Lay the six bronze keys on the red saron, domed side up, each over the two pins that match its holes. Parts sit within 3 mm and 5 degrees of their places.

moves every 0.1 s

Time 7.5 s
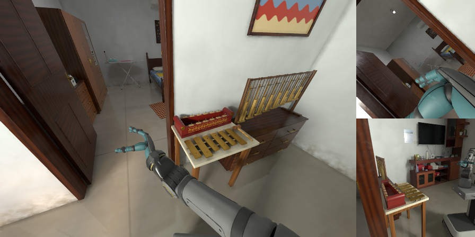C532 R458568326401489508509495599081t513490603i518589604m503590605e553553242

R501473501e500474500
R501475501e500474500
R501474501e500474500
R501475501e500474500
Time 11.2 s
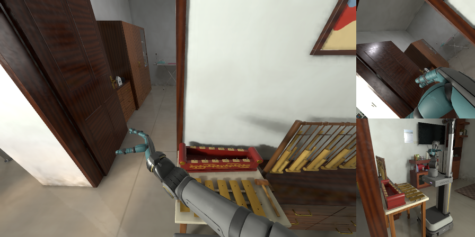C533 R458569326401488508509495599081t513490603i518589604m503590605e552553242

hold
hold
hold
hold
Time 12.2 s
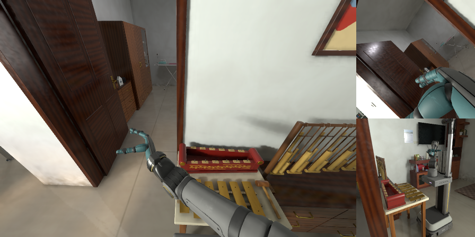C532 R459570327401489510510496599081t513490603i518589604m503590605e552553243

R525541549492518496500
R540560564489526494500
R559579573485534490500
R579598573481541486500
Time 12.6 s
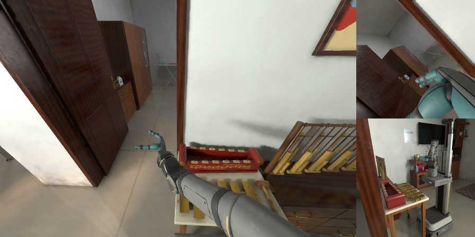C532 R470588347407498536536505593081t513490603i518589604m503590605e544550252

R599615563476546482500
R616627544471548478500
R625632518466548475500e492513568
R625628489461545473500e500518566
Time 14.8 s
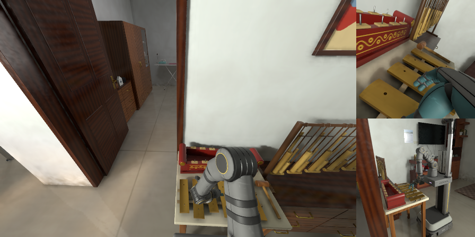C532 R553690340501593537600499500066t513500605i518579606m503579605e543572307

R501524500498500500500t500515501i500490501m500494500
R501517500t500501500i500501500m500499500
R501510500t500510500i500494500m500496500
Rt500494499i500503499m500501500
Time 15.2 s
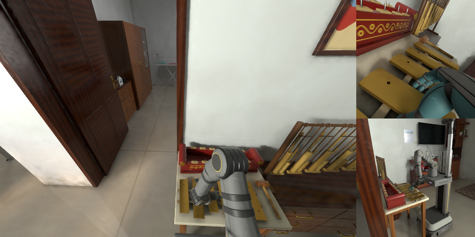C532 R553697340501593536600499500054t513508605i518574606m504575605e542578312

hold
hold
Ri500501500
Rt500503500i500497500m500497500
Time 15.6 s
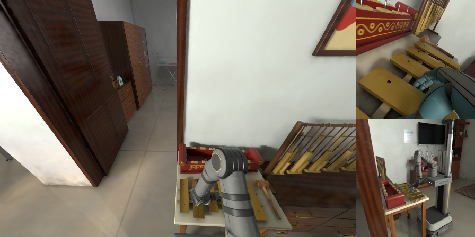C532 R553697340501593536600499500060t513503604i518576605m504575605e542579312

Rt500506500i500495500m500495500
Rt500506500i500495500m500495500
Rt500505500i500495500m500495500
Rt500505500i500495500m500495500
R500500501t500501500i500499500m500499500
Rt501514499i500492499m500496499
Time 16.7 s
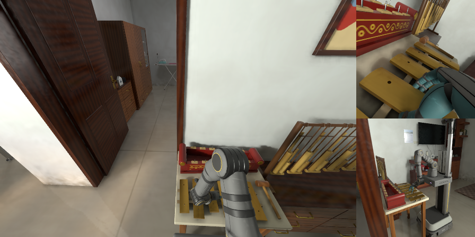C533 R553695340501594535600499500045t512512604i517569605m503570605e543577311

R501446500
R502431501
R505428503
R516433511
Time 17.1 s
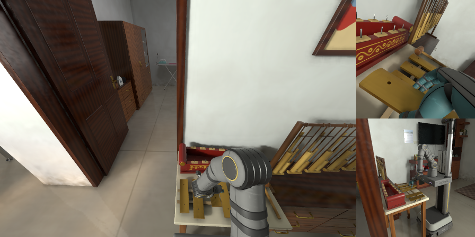C532 R553676340501593536600499500045t511512604i517569605m503569605e544561295

R528444521
R541462533
R549478540
R554491543
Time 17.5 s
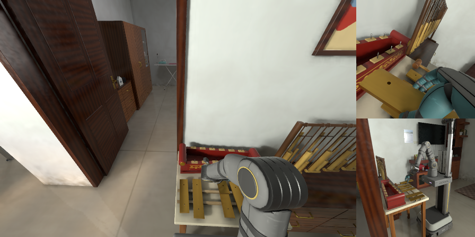C532 R564661350500594535600500500045t511512604i517568605m503569605e547556285

R555497544501501499500
R556499544
R555499544
R556498544501501500500
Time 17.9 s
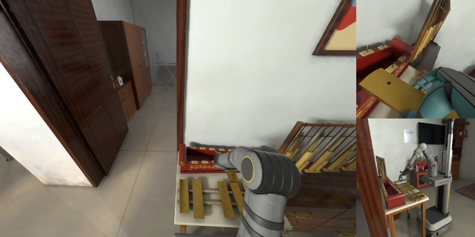C532 R583662365501594535600499499045t511511604i517568605m503569605e554561293

R555498544
R555497544
R555497544501501499500
R555497544
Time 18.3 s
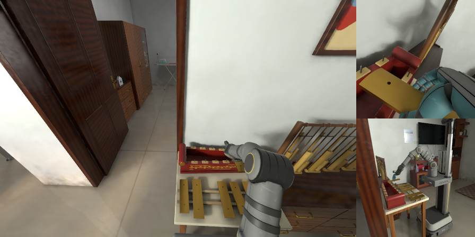C532 R601662380501594535600500498045t511511604i517568605m503569605e562570301

R554498543t506537488i500475494m501486497
R549499540
R543500534501500500500
R531502525
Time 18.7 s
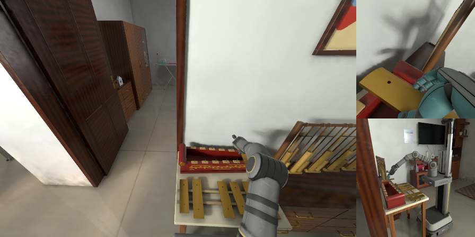C533 R618663394502594535600499497045t513511605i517568605m503569605e571584308

R520503516
R509502508
hold
hold
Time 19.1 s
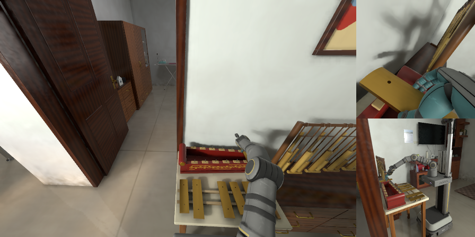C533 R623665398501594535600499497045t513511605i517568605m503569605e574592311

hold
hold
Rt503537488
hold
R500496499
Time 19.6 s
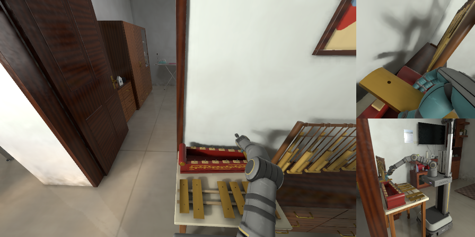C533 R623664399502593536600499497045t513511605i517568605m503569605e573592311

hold
hold
R499500499501500500500
R499504499501500501500
R499506499
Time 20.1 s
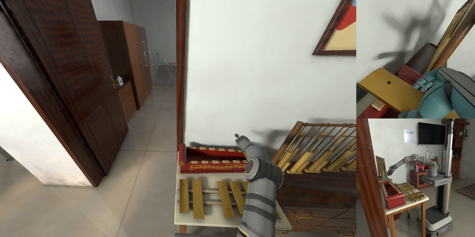C533 R623665399501593536600499497045t512511605i517568605m503569605e574592311

R500505499
R500506499
R500507499
R500505499
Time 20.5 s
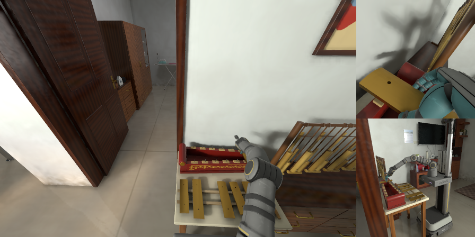C533 R623669399501593536600500497045t512511605i517568605m503569605e574594312

hold
hold
hold
R499502499
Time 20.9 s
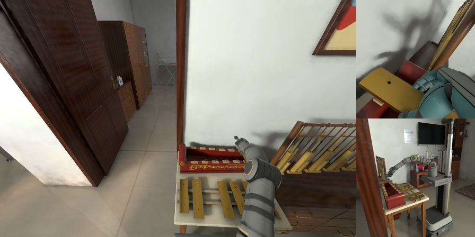C533 R623670399501593536600500497045t512511605i517568605m503569605e574594312

R499507499
R499510499
R500507500
R500502500
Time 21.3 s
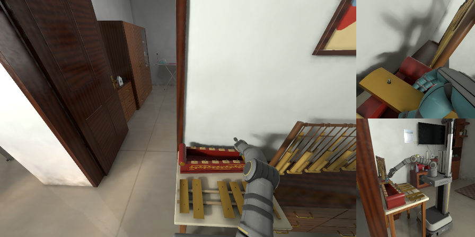C533 R623673399501593536600500497045t512511605i517568605m503569605e574596313

hold
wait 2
R500500499t503529493i500481497m501490498
R500501499t501510499i500494500m500496500
Rt500499500i500501500m500501500
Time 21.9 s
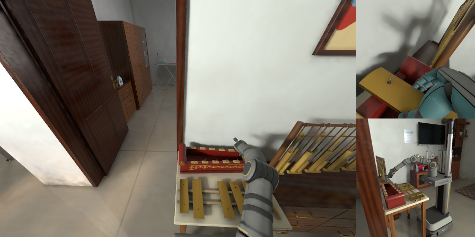C532 R623674399501593537600500497046t512511605i517569605m503569605e574597313

Rt500499500i500501500m500501500
Rt500499500i500502500m500502500
Rt500499500i500502500m500502500
Rt500495500i500505500m500505500
hold
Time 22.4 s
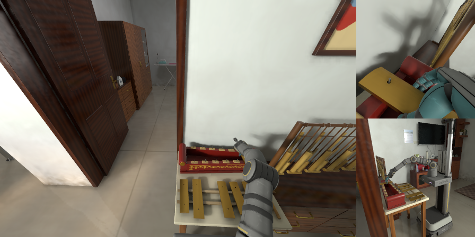C532 R623674399501593537600500497053t512507605i517573605m503573606e574597313

Rt500498500i500502500m500501500
Ri501498500m500498500
R500500500t501501500i501497500
Rt501501500
Rm500499500
Rt500501500
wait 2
R500492497
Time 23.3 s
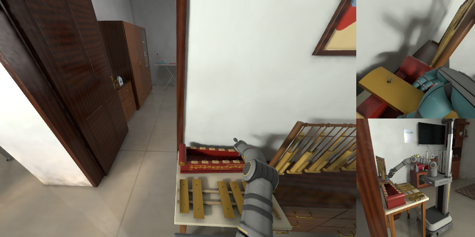C532 R623674399501593536600500497054t513506605i518572605m503573606e574597313

R500483492
R497470482501500500500
R493463472502500500500
R485469459504499499500
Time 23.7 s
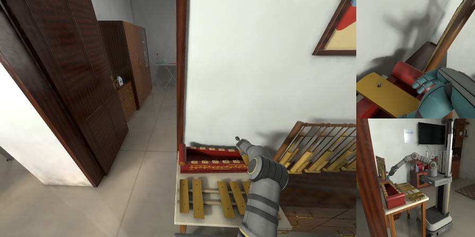C532 R622665393501592538600500498054t513506605i518572605m503573606e574587309

R478481449506499500500
R472494442508499500500
R470501438510499500500
R469508437510499501500e479467471
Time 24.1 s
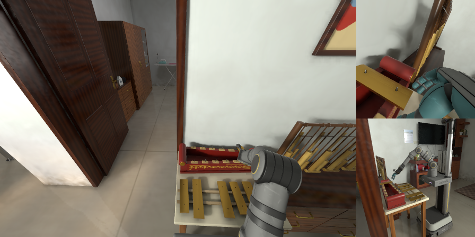C532 R614662374502588548600498499054t513506605i518572605m503573606e565569299

R469514438510499501500e491476472
R469521441509499501500e503485477
R470527445507499501500
R471533449505499501500
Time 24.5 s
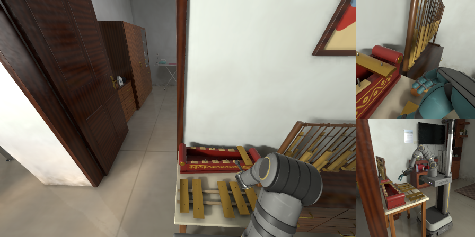C532 R604669354501583556600499500054t513506605i518572605m503573606e564563291

R474537453
R477537459
R481534465
R486526474
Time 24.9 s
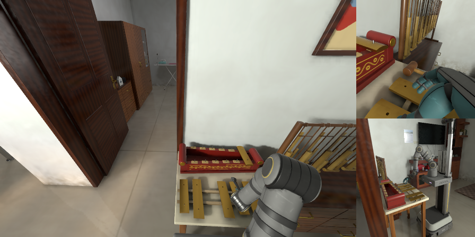C532 R596681340500582558600500500054t513506605i518572605m503573606e569567294

R491518482
R495509491
R498504496
hold
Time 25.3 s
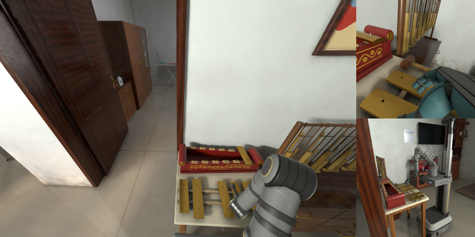C532 R594684336500582558600500500054t513506605i518572605m503573606e572570296

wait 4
R501500501
hold
hold
hold
R500506503496500500500t500497500i500503500m500503500
R500512505491500500500t500496500i500504500m500504500
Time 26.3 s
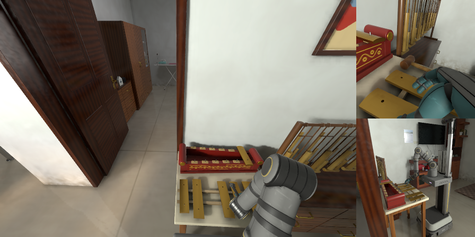C532 R594685337500582557600500500055t513506605i518573605m503573606e572571297

R500516507485500500500
R500516507483500499500
R500518506485500500500
R500521505488500500500
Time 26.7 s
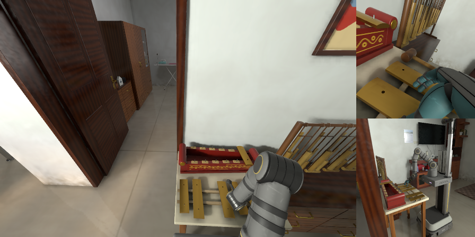C532 R594691338501591542600499500061t513502605i518576605m503576606e568573301

R500520503
R500517502
R500510500
hold
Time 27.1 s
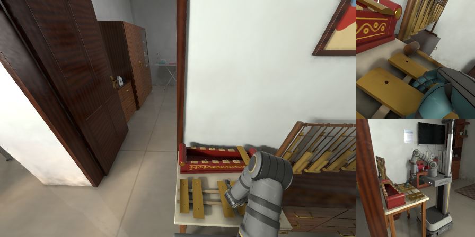C532 R594697339500593536600499500061t513502605i518576605m503576606e569578305

hold
hold
Rt500504500i500495500m500495500
R500500501
Rt500504500m500495500
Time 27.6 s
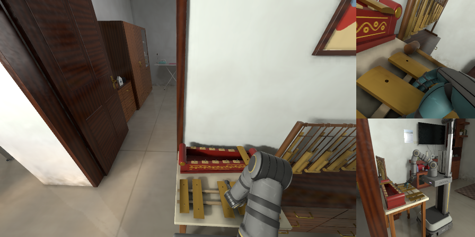C532 R594697339500593536600499500057t513504605i518574605m503574606e569578305

Rt500504500i500495500m500495500
Rt500504500i500495500m500495500
Rt500504500i499500500m500500499
Rt500505500i500497500m500498499
Rt501519498i500487499m501493499
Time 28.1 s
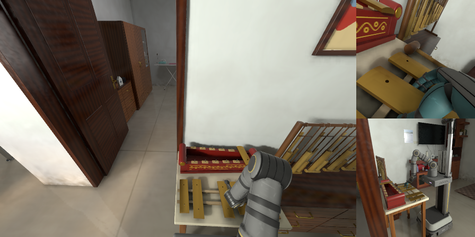C532 R594697339501593536600499500049t513509605i518570605m503571605e569578305

Rt502531493i500478496m501487498
Rt503535490i499475495m501486497
R500495501t503536489i499474494m500484496
R500488501
R501474501
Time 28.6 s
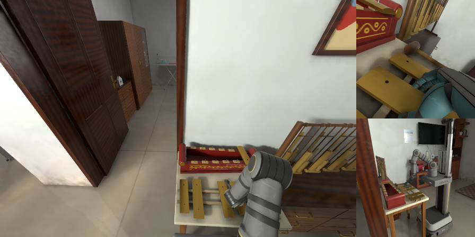C532 R594696339500593536600500500046t512510605i518568605m503569605e568577305

R501457500
R501444499
R500433500
R502432507
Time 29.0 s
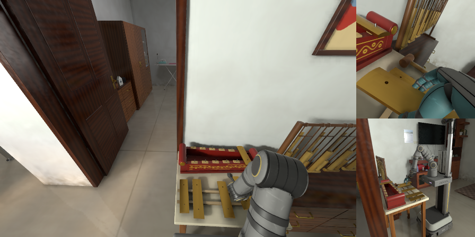C532 R594681339501593536600499500046t512510605i518568606m503569605e562564295

R503435519500500500500
R507449535
R509465550500501500500e500502501
R511481559
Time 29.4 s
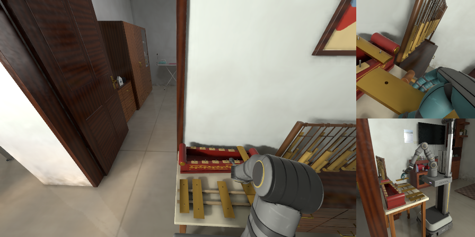C532 R597662351501593536600499499046t511510605i518568606m503569605e555557285

R512492564t506537489
R512497565500501500500
R512498565
R512498565
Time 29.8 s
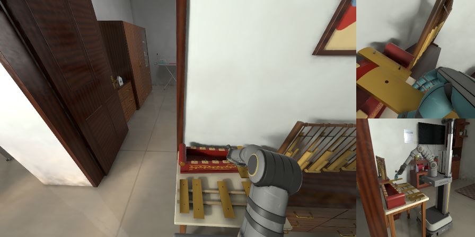C532 R600662373501594535600500498046t513509605i518568606m503568605e560565296

R513498564
R512499560
R511501554
R508503542501501499500
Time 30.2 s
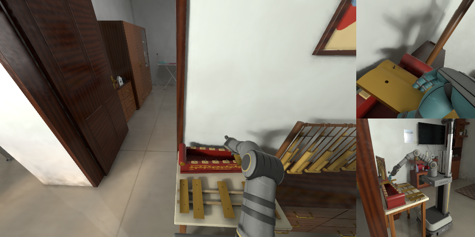C533 R604663393501594535600500498046t513509605i518568606m503568605e565578307

R506505529
R503504516
hold
hold
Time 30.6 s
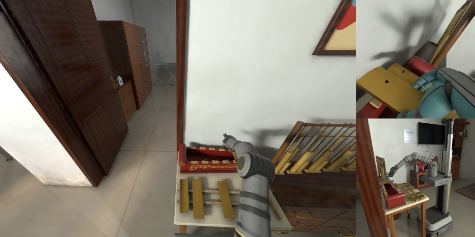C533 R605666399502594535600499497046t513509605i518568606m503568605e566586312

hold
hold
R500496499501500500500
hold
R501498499501499500500
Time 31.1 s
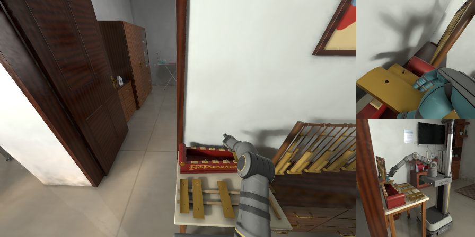C533 R605665399502593536600499497046t513509605i518568606m503568605e566586312

R501500499501499501500
R502502499501499501500
R501503499t503537489m501486497
R501504499
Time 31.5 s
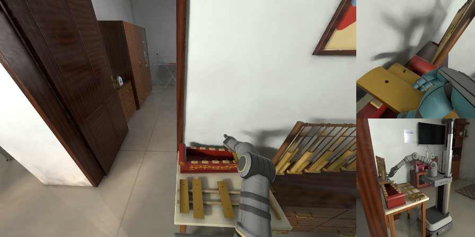C533 R605667399501593536600500498046t513509605i518568606m503568605e566587312

R500506499
R500506499
hold
R500499499
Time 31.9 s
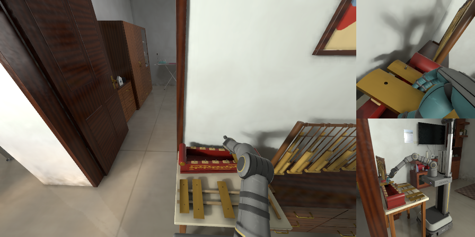C533 R605670399501593536600500498046t512509605i518568606m503568606e566588313

hold
hold
hold
hold
R500495498
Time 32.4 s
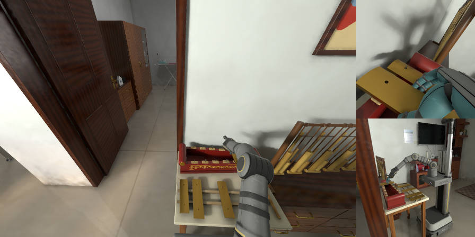C533 R605670399501593536600500498046t512509605i518568606m503568606e566588313

hold
hold
hold
hold
R499502499
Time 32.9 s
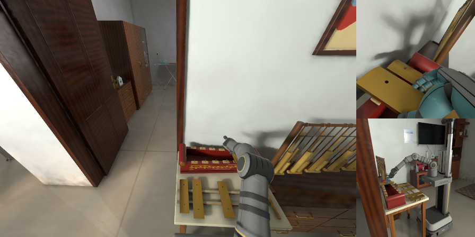C533 R605670399501593537600500498046t512509605i518568606m503568606e566588313

R499507499499501500500
R499510499
R500507500
R500503499
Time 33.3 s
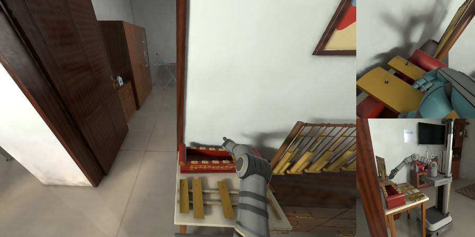C533 R605673399501593535600500497046t512510605i518568606m503568606e566590314

hold
hold
hold
R500499500t504529493i499481496m500489497
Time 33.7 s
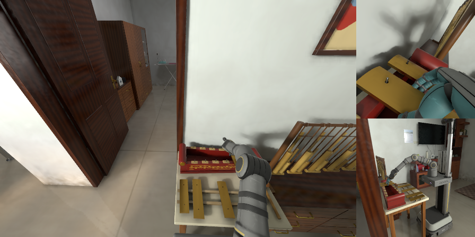C533 R605674399501593536600500497046t512509605i518568606m503568606e566591314

R500500500t501510499i500494499m500496499
Rt500499500i500501500m500501500
Rt500499500i500501500
Rt500499500i500502500m500502500
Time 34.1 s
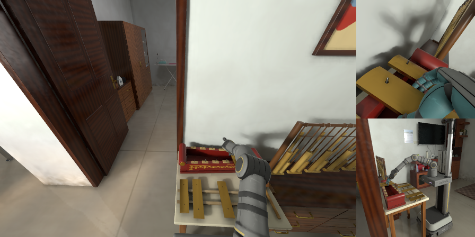C532 R605674400501593536600500497050t512507605i518570605m503570606e566591315

Rt500499500i500502500m500502500
Rt500495500i500505500m500506500
Rt501496500i500505500m500506500
Rt501499500i500502500m501507499
R501495497i500499500
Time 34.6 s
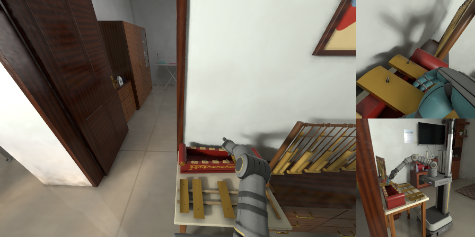C532 R605674400501593536600500497058t513504605i518575605m503574605e566591315

R501487494t500502500i500498500
R496475487m500505499
R487464479m500499500
R473464471501500500500t500501500m499495500
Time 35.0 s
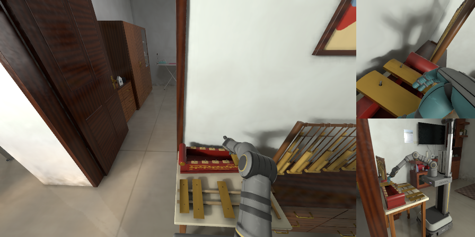C532 R603666395501593536600500497058t513505605i518573605m504577605e565584311

R458475466502500500500
R446489463503500500500
R440498463505500500500
R438501463506499500500
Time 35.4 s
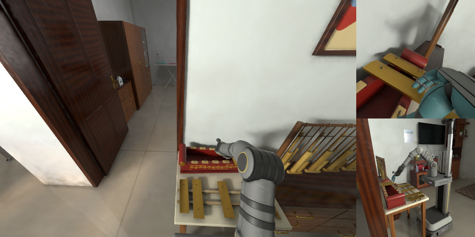C532 R586661383502591541600499497055t513505605i518573605m503573605e558570303

R438502463507499501500
R438502463508499501500
R438503462508499500500
R438505463508499500500
